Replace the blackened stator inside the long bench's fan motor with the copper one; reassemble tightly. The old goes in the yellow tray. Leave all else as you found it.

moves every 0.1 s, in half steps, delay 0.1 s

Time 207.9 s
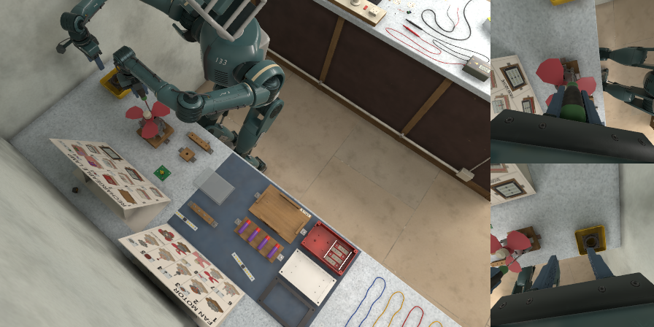C567 R351790481500600500424500565056e377749550 L398799452500600500598500520029e455751404

L500504500500622500500e497516497
L500504500502624499500
L502504499502624499500
L502504499502624499500e498516494
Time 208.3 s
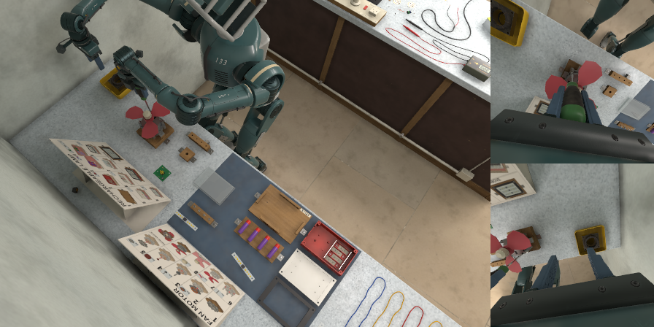C567 R351790481500600500424500565056e377749550 L398799452500600500578500437029e454754404

L499504498502624499500
L499504498502616499500
L500504500500574500500
Le503498497
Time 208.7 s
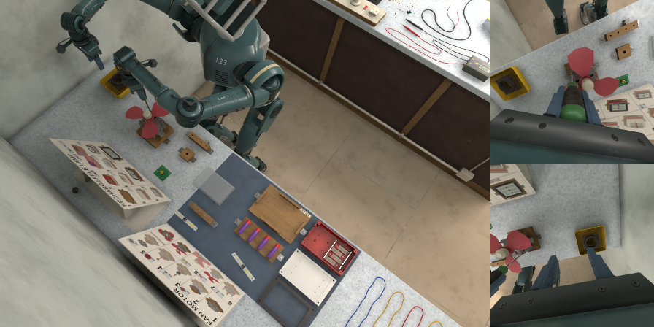C567 R351790481500600500424500565056e377749550 L398799452500600500514500401029e454757403

hold
hold
L499498498500488500500
L499494498500466500500
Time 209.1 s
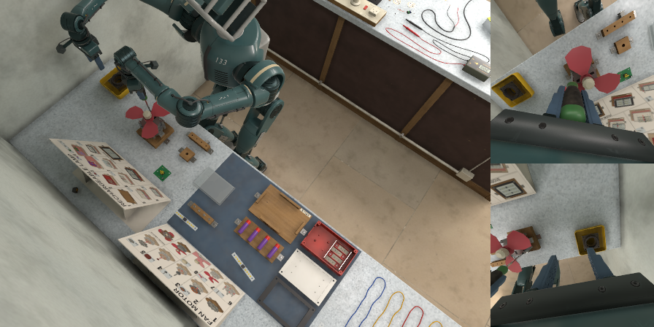C567 R351790481500600500424500565056e377749550 L398799452500600500516500401029e454756403

L498494501500430500500
L498498501500398500500e502488501
L500500500500382500500
L500500500500378500500
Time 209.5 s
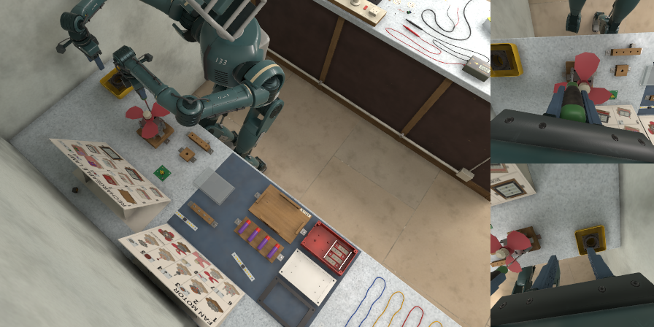C567 R351790481500600500424500565056e377749550 L398799452500600500573500432029e455754404

L498500501498378501500e505484503
L498498501498378501500
L500498500500378500500e505480503
L500500500500378500500
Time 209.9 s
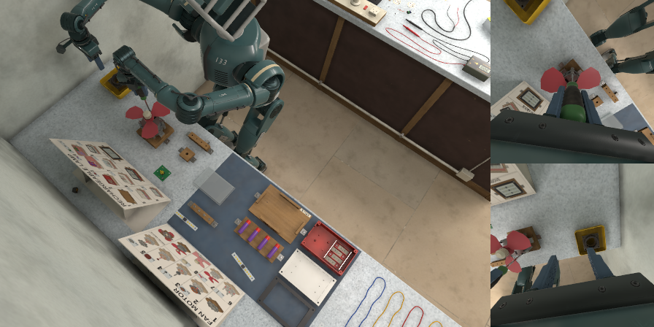C567 R351790481500600500424500565056e377749550 L398799452500600500599500515029e455751404

L499500498500376500500
L498500501500378500500e505480505
L499500498500378500500
L499498498498378501500
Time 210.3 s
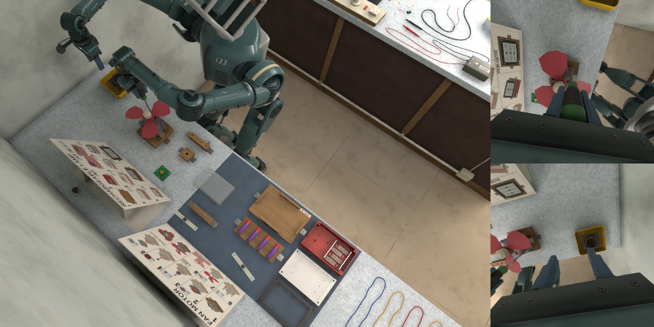C567 R351790481500600500424500565056e377749550 L397799452500600500550500587029e456747405

L499500498498378501500e508478506
L500500500500378500500
L502498499500378500500e508474508
L502498499500378500500
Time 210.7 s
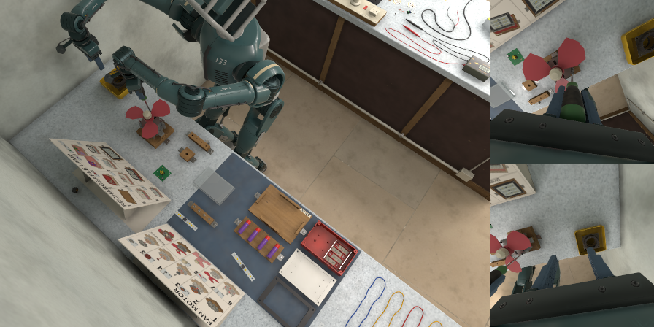C567 R351790481500600500424500565056e377749550 L398799451500600500464500593029e458742407

L502500499498378501500e509474510
L500500500498378501500
L500498500501378502500e510472514
L502500499501382502500
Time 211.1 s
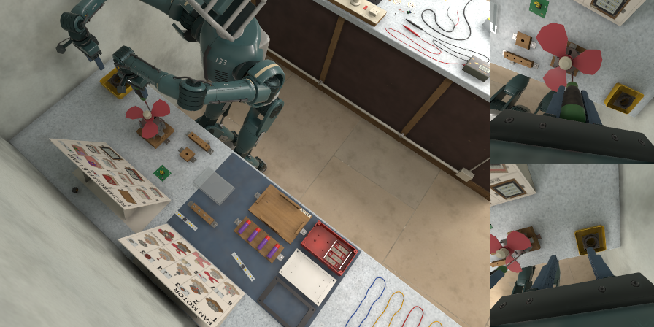C567 R351790481500600500424500565056e377749550 L398799451500600500405500530029e459737409

L502504499500400500500
L500508500500432500500e503486512
L500506500500508500500e499498502
L500504500500580500500e495516489
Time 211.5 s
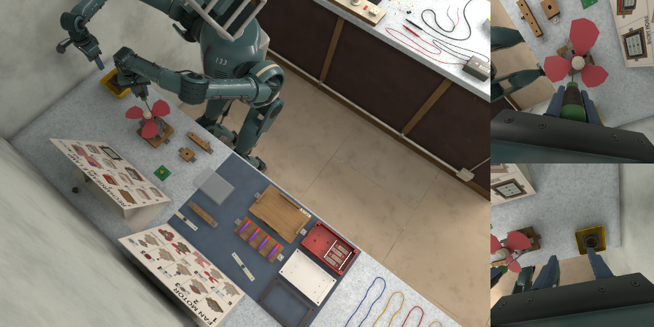C567 R351790481500600500424500565056e377749550 L398799451500600500401500488029e460734411

L498504501500614500500
L498504499502622499500
L498504499502622499500e492528486
L498504501500622500500
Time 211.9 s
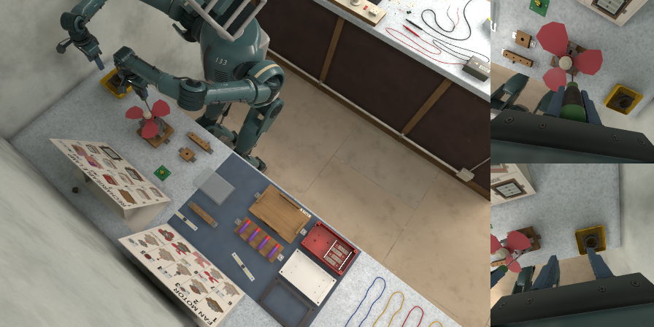C567 R351790481500600500424500565056e377749550 L398799451500600500425500566029e458740408

L498504501500624500500
L498504501500624500500e493524489
L498504501502624499500
L500504500502622499500
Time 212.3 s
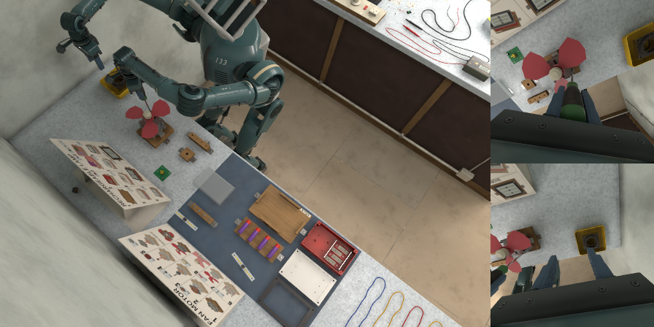C567 R351790481500600500424500565056e377749550 L398799452500600500505500600029e457745406

L500504500502622499500e496522491
L500504500502624499500
L500504500500624500500
L500504500500624500500e497518495
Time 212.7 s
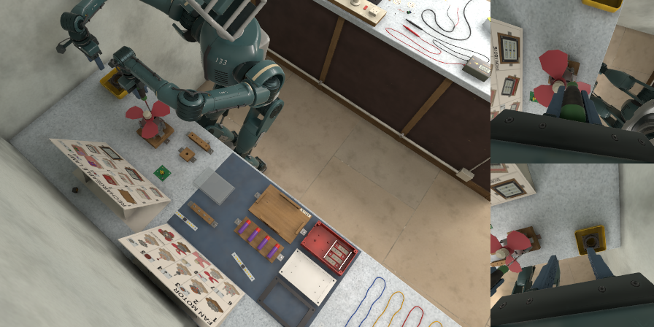C567 R351790481500600500424500565056e377749550 L398799452500600500580500560029e456749405

L500504500502622499500
L500504500502622499500
L500504500500624500500e497514497
L500504500500624500500
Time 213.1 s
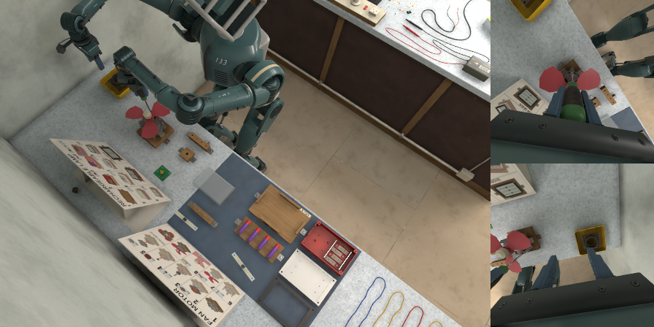C567 R351790481500600500424500565056e377749550 L398799452500600500597500476029e455752404

L500504500502622499500
L499504498502622499500e498518494
L501504498502624499500
L501504498500616500500
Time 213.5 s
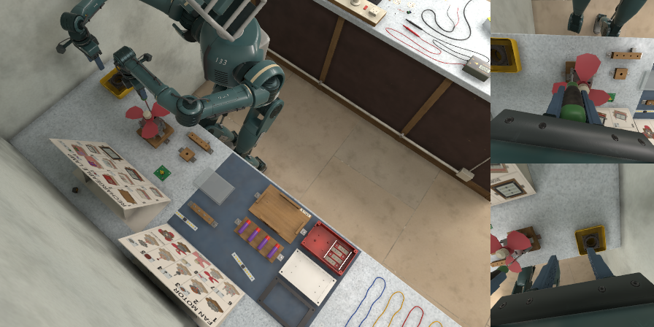C567 R351790481500600500424500565056e377749550 L398800452500600500543500410029e454755403

L500504500500574500500
L499504498500530500500
hold
hold
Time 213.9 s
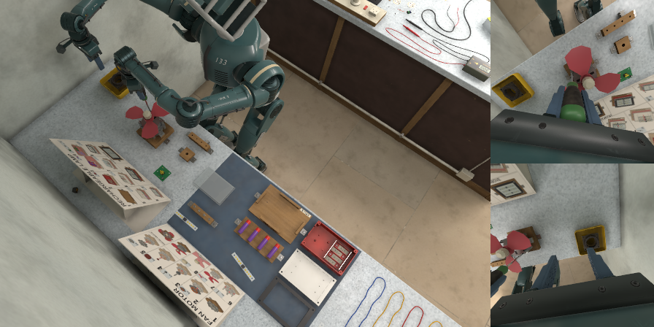C567 R351790481500600500424500565056e377749550 L398800452500600500511500401029e454757403

L500498500500486500500e504490499
L500494500500464500500
L498494501500428500500
L498498501500398500500
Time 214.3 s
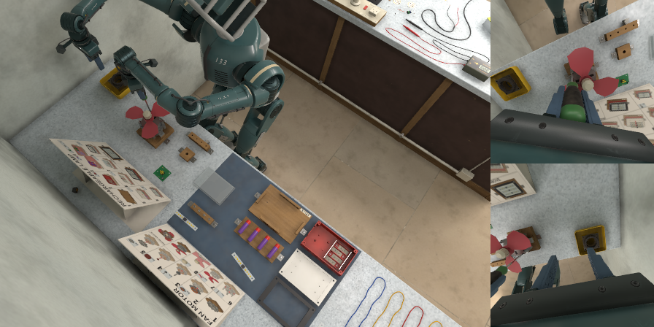C567 R351790481500600500424500565056e377749550 L398799452500600500538500408029e454755403

L500500500500382500500e504484501
L500500500500378500500
L499498498498378501500
L498500501498378501500e505484503
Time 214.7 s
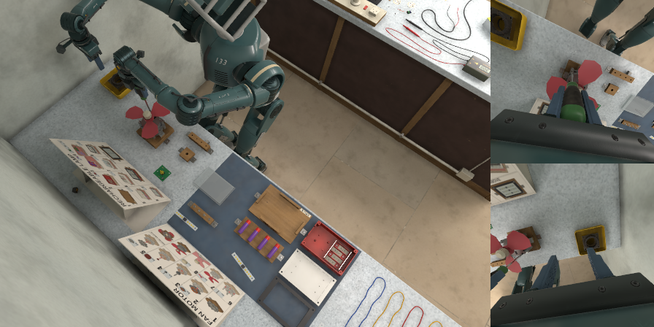C567 R351790481500600500424500565056e377749550 L398799452500600500596500471029e455753404

L498500501500378500500
L498500501500378500500e505482503
L499500498500378500500
L499498498500378500500e505480505
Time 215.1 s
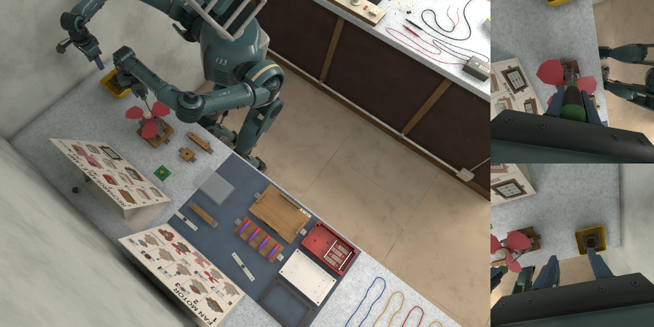C567 R351790481500600500424500565056e377749550 L398799452500600500583500556029e456749405

L499500498500378500500
L500498500498376501500
L500500500498378501500e506478507
L500500500500378500500
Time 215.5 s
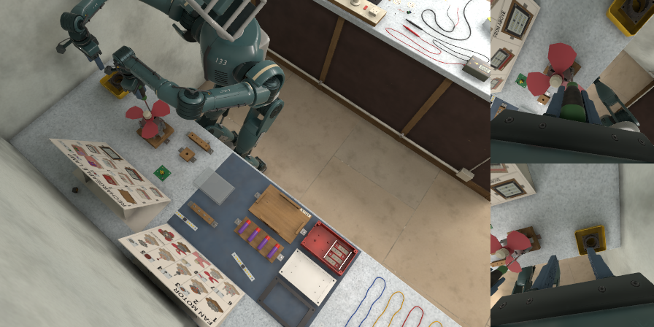C567 R351790481500600500424500565056e377749550 L398799451500600500507500600029e457745406

L499500498500378500500e508474508
L499498498500378500500
L502498499498378501500
L502500499498378501500e509472512
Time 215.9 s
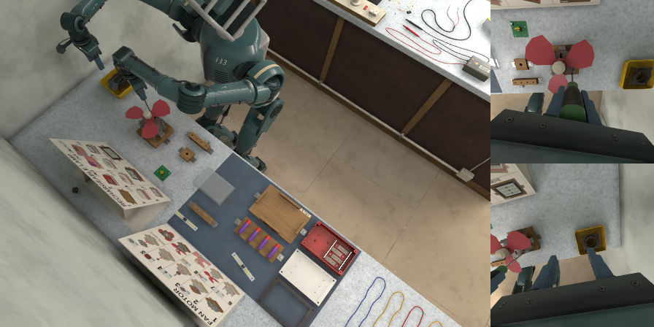C567 R351790481500600500424500565056e377749550 L398799451500600500427500568029e458740408

L502500499501378502500
L502500499501382502500e510472514
L502504499500400500500
L501506502500432500500
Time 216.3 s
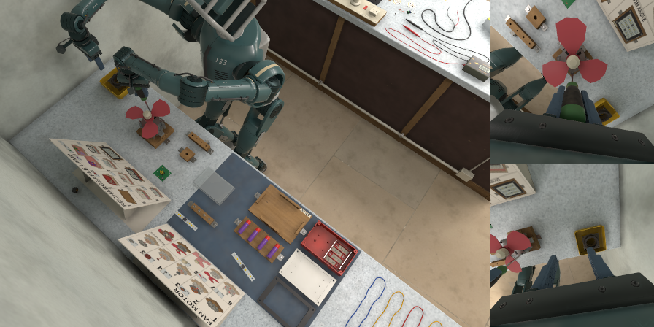C567 R351790481500600500424500565056e377749550 L398799451500600500400500492029e460735410

L498506501500508500500
L498504501500580500500e494516491
L498504499500614500500
L498504499500622500500
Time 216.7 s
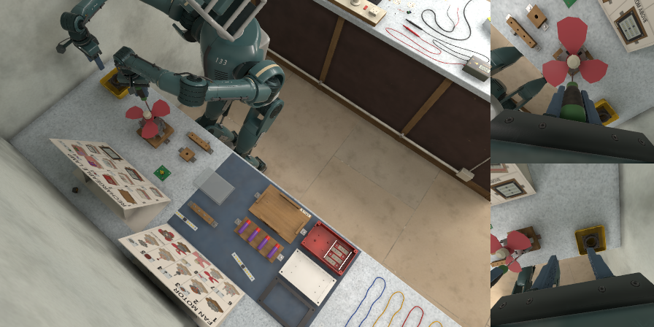C567 R351790481500600500424500565056e377749550 L398800451500600500404500528029e459737409

L498504501502624499500e492528486
L498504501502624499500
L498504501500624500500
L500504500500624500500e493524489
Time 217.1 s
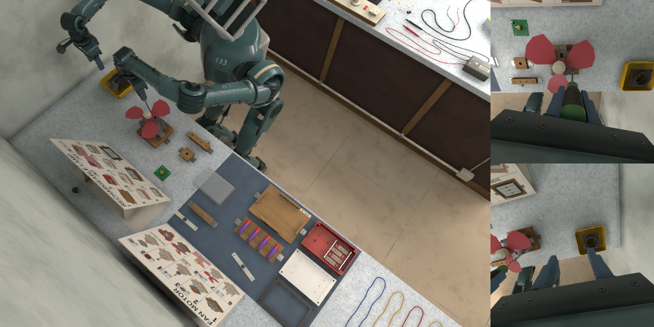C567 R351790481500600500424500565056e377749550 L398800451500600499461501592029e457743407

L500504500502622499500
L500504500502622499500e496522491
L498504501502624499500
L500504500502624499500
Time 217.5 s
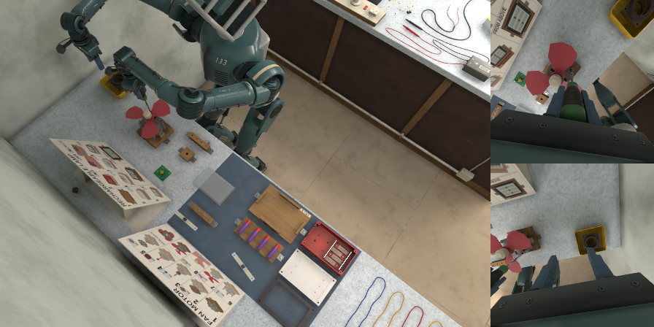C567 R351790481500600500424500565056e377749550 L398800452500600500547500588029e456747405

L500504500500624500500e496520493
L500504500500624500500
L500504500500624500500e497518495
L500504500502622499500
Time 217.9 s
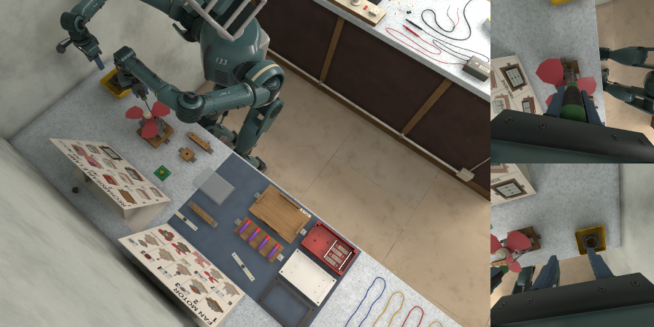C567 R351790481500600500424500565056e377749550 L398800452500600500598500519029e455751404

L500504500502622499500e498516494
L500504500502624499500
L500504500500624500500
L500504500500622500500e497518497
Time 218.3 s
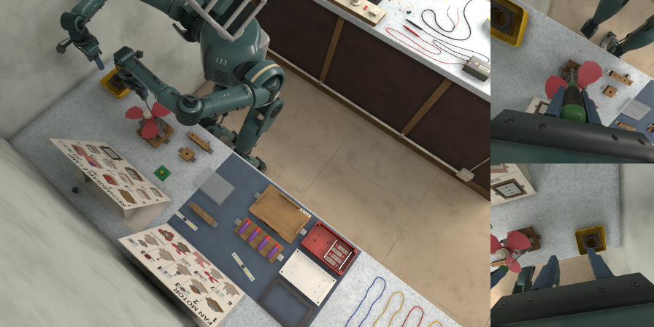C567 R351790481500600500424500565056e377749550 L398800452500600500577500437029e454754404

L499504498502624499500
L499504498502616499500e499512496
L499504498502574499500
L500504500501530502500
